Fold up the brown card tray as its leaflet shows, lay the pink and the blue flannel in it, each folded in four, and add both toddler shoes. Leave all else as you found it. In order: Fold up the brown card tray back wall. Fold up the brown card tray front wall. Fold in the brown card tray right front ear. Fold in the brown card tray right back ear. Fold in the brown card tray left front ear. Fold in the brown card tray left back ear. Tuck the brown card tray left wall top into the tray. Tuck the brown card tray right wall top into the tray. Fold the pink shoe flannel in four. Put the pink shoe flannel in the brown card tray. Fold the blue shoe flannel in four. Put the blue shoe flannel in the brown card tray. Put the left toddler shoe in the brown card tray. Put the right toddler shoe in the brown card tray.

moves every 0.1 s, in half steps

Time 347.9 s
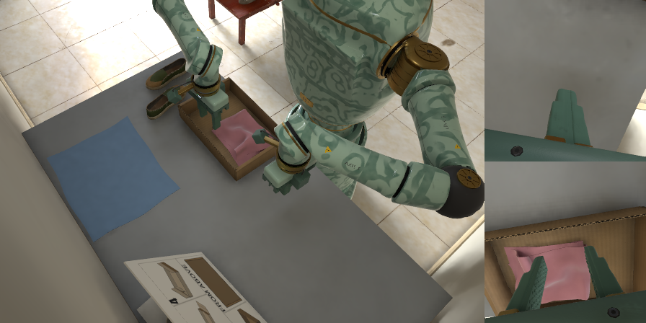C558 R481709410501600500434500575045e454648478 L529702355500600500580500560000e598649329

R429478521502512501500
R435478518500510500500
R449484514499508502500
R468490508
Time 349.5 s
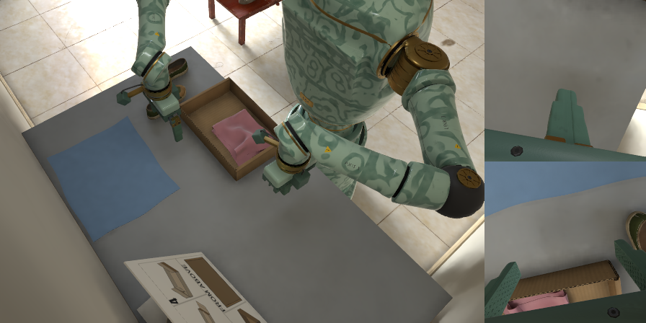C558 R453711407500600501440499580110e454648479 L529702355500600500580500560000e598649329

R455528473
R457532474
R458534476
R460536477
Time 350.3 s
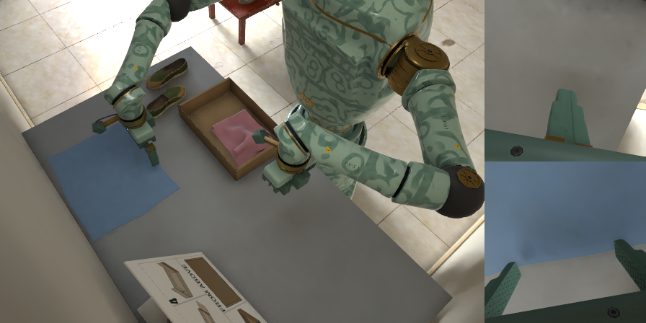C558 R437728398501600500440500580110e459658466 L529702355500600500580500560000e598649329

R494532495
R498516499
hold
hold
R501500498
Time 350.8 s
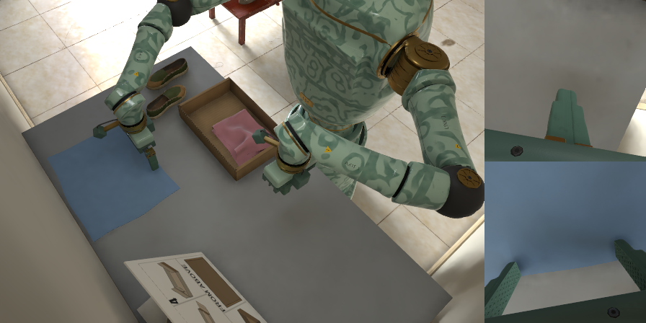C558 R437731398500600500440500580110e460661465 L529702355500600500580500560000e598649329

R501504498
R503510500
R503510500
R503506500
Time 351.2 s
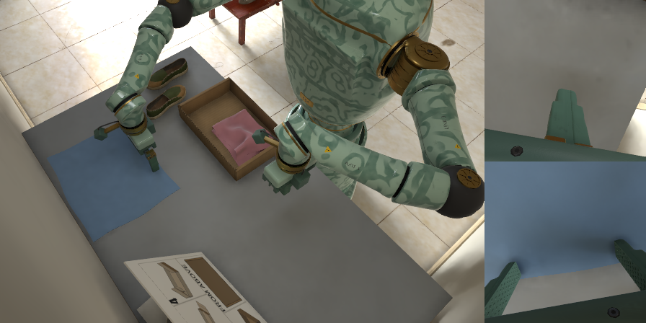C558 R437732397500600500440500580110e461662464 L529702355500600500580500560000e598649329

R502506501
hold
hold
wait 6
R504504498
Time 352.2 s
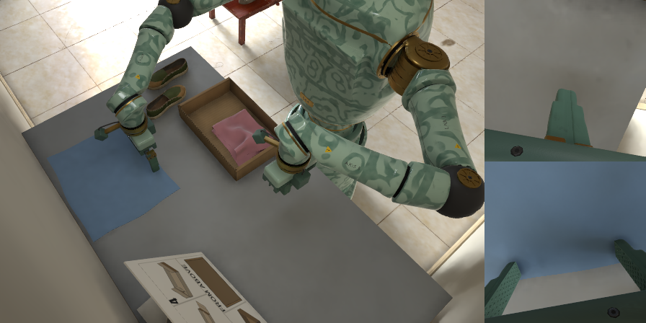C558 R437733397499600501440499580110e461662464 L529702355500600500580500560000e598649329

R506506495
R512506491
R517504488
R522504484
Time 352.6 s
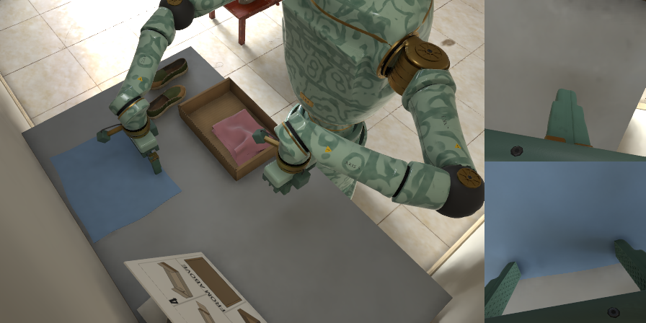C558 R439733395499600501440499580110e462662462 L529702355500600500580500560000e598649329

R522506484
R522506484
R522506484
R522504484
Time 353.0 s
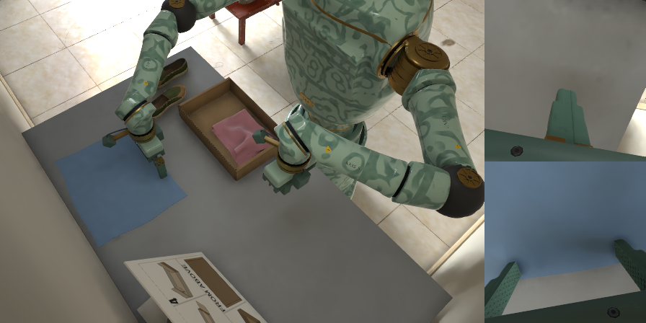C558 R443733392499600501440499580110e463662460 L529702355500600500580500560000e598649329

R522506484
R522506484
R522506484
R522506484
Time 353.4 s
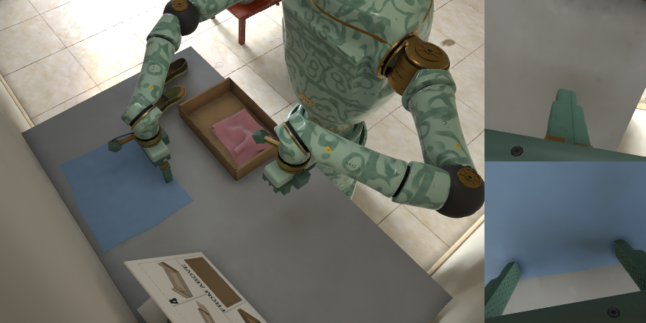C558 R447733389499600501440499580110e465662457 L529702355500600500580500560000e598649329

R522506484
R523506487
R525506494
R527506498
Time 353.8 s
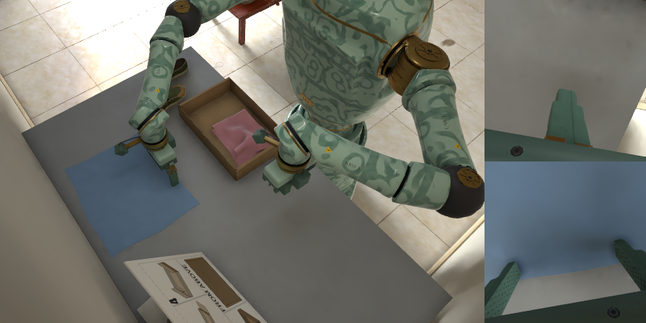C558 R452733386499600500440499580110e466662455 L529702355500600500580500560000e598649329

R527504498
R527504498500500497500
R527506498
R528504499
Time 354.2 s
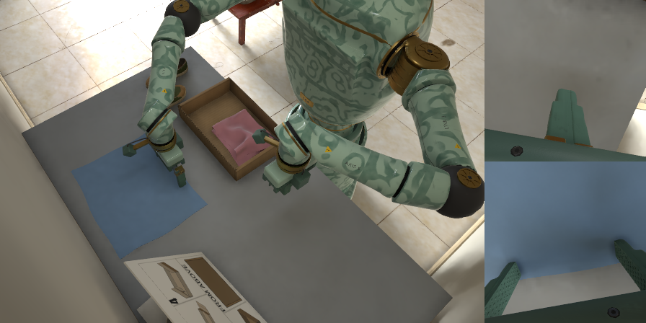C558 R457733386499600501440499580110e466662456 L529702355500600500580500560000e598649329

R528504499
R527506501
R526504502
R525504507
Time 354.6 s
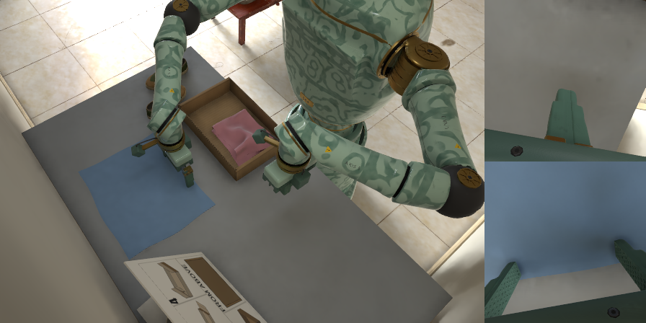C558 R462733386499600501440499580110e466662456 L529702355500600500580500560000e598649329

R524504511
R525506514
R522506514
R523504513
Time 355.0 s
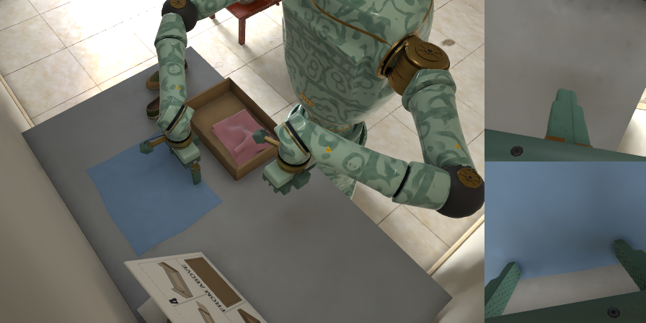C558 R466733388499600500440499580110e464661458 L529702355500600500580500560000e598649329

R525504514
R523504515
R523506515
R523506513500500500500
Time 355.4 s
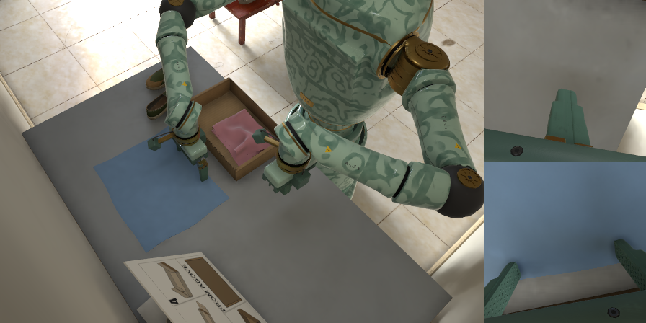C558 R471733391499600500440499580110e463661461 L529702355500600500580500560000e598649329

R523506513
R520504513
R517504511
R512506507
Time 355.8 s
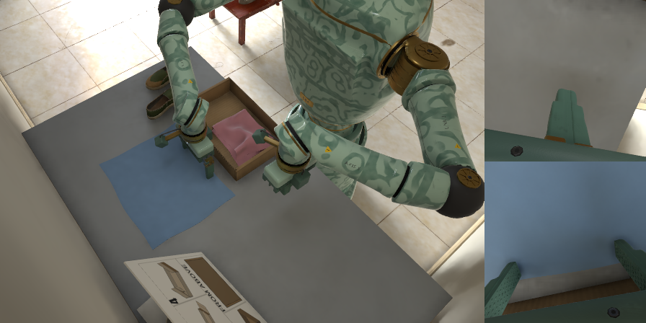C558 R475733393499600500440499580110e462661462 L529702355500600500580500560000e598649329

hold
hold
hold
R500490503500500497500 L491500498500500500540
R495472504 L481502498500500500540
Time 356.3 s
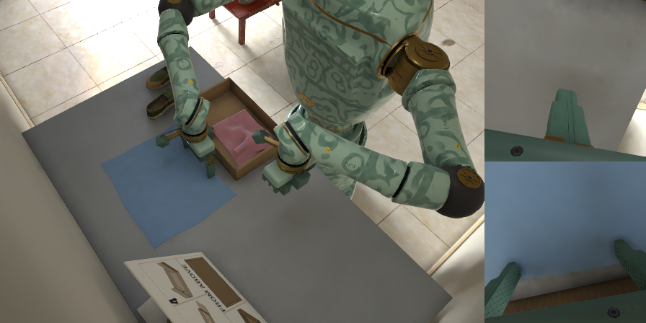C558 R475732393500600500440500580110e462660462 L529702355500600500580500560012e597649329

R476452502 L470506500500500500538
R460444502500502500500 L462508501
R458452503501510498500 L458508498
R466468504501514498500 L460506497
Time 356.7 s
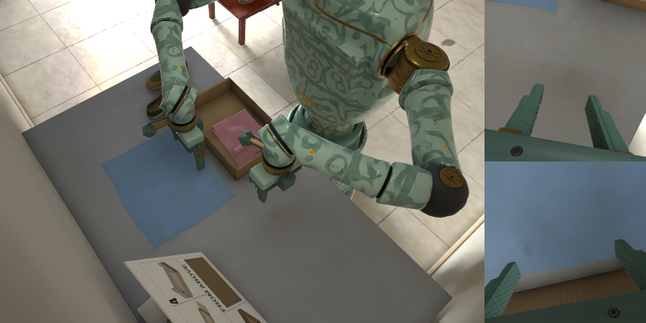C558 R468722393501600500442500582110e460654464 L521704355500600500580499560050e590650329

R480484503500512500500 L476504499
hold
hold
hold
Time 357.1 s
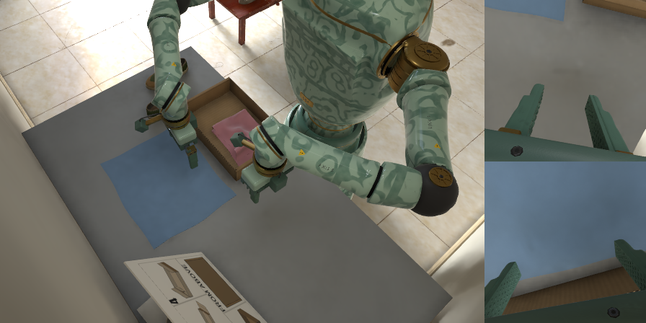C558 R466720394501600500447500585110e460653465 L518704355500600500580500560050e587651330

hold
hold
R492498504500514500460 L483502499
R482498507500528500460 L464506498
R477498507500534500460 L456508499
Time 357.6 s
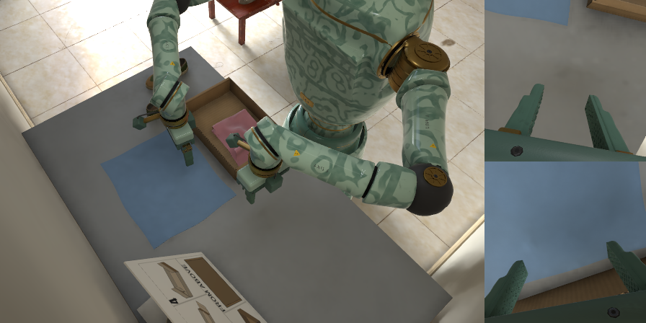C558 R464720394501600500455500589078e459653466 L514705355500600500580500560050e584651331

R478500506500534500472 L458508498
R479498504500534500500 L460508497
R478498506500534500500 L457508497
R477498507500534500500 L458508498
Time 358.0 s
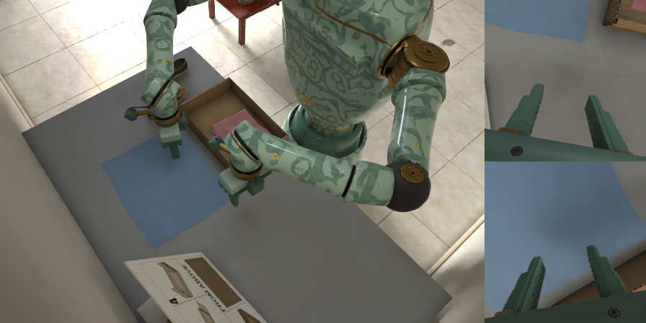C558 R459720395501600500479500598050e459654467 L505707354500600500580499560050e575652333

R478498509500534500500 L458508498
R480498507500534500500 L458508498
R478498506500534500500 L458508498
R478498506502534501500 L460510500
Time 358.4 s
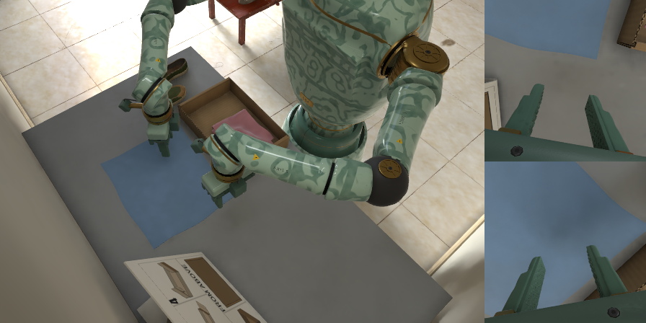C558 R454720397501600500505500600050e458655468 L496709353500600500580500560050e567654336

R478498506502534501500 L460514502
R478498506500532500500 L462518504
R477500507500534500500 L462520504
R478500509500534500500 L464520505
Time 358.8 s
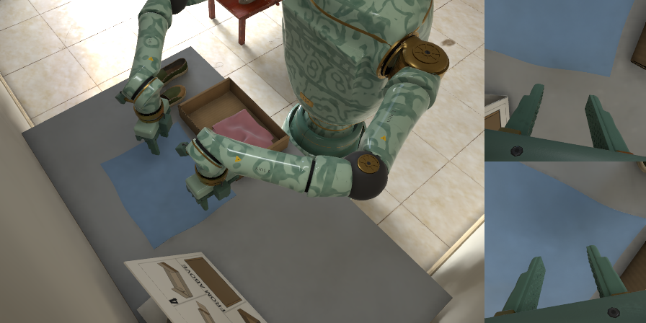C558 R449720398501600500529499596050e458655469 L487713354500600500580499560050e559657341

R480498507500534500500 L464520505
R478498506500534500500 L465520503
R478500506500534500500e499512502 L464520505
R479506504500534500500 L464520505
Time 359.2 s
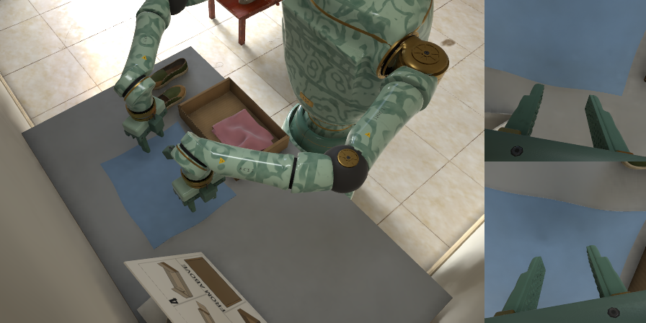C558 R444720399501600500552499585050e457657470 L480717355500600500580499560050e552660346

R480512503500534500500 L464522505
R480514500500534500500 L466524504
R480516500502532501500 L470526502
R482522501502530501500 L479530501
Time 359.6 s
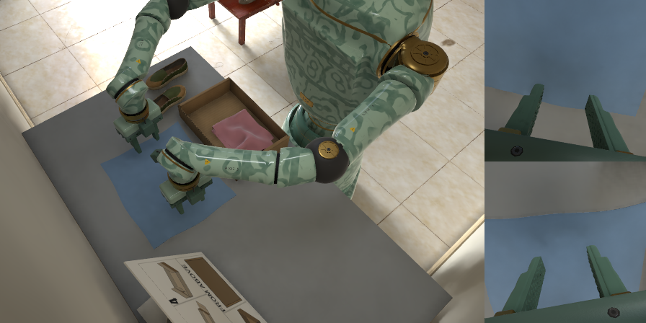C558 R440723399501600501572499569050e458659469 L472723356500600500580499560050e545663353

R486528502500526500500 L488536499
R493534500500516500500 L494534501
R498534499 L497524500
R500522500
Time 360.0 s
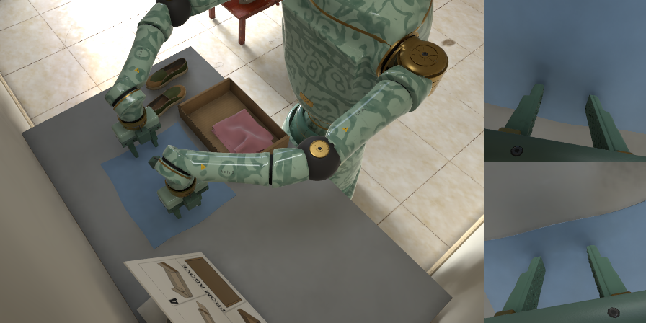C558 R438730399501600501580499560050e459663467 L470730356500600500580500560050e543667356

L500502500
L500498500
hold
R502500501
R504506501499500502500 L500506500
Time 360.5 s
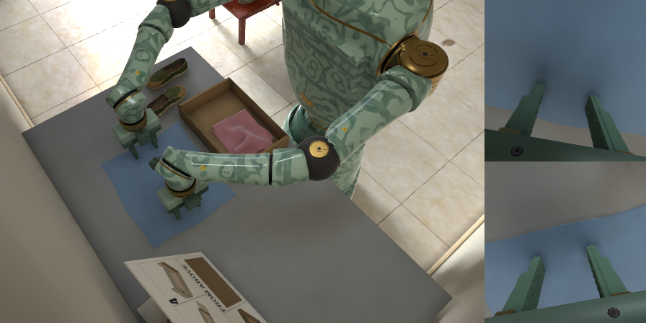C558 R437731399501600501580499560050e459664467 L470730356500600500580500560050e543667356

R506510502498500503500 L500512500
R503510502 L500512500
R502506501 L501508498498502499500
R502506501 L503508500
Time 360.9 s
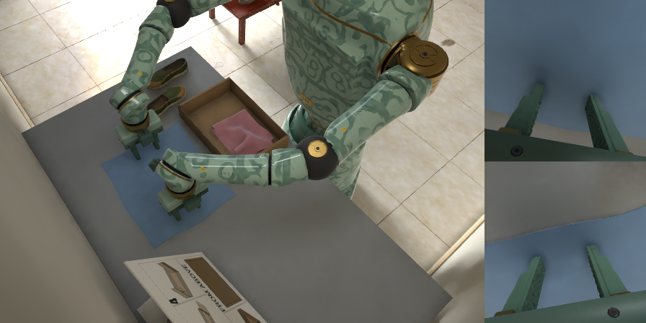C558 R438733400499600500580501560050e459665468 L470732355500600500580500560050e542668357

hold
L501506498
hold
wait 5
R500504500500500500497 L501506498500500500497
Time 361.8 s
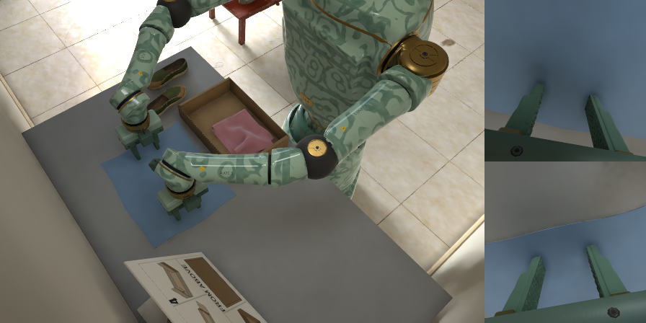C558 R438733400499600500580501560050e459665468 L470732355500600500580500560049e542668357

hold
R500506500500500500497 L501504498500500500497
hold
R500504500500500500497 L501506498500498500497
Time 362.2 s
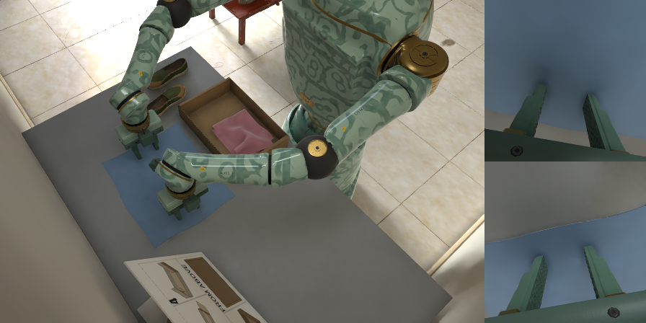C558 R438733400500600500580500560042e459665468 L470732355500600500580500560041e542668357

hold
R500504500498500499497 L503506500500500500497
R500506500
R500506500500498500497 L500506500498500499497
